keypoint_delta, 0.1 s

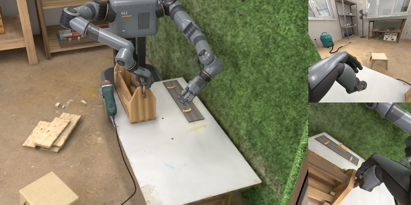R -39 1155 1729, 1 100 -1, 97 -1 22, 5, tips 16 37 123, 24 55 124, 6 61 124, -14 42 57. L 153 1105 1562, -54 83 17, 38 6 92, 36, tips 17 -20 124, 26 -73 125, 6 -73 125, -15 -74 121. Base. Camera 1711, 1 59 81, 100 -1 0

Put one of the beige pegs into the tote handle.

R498506502502499503493500501t501516494i500495498m500488494r500500500 L500501499502500505499499497t500500500i500501500m500500500r500500500 B500500500
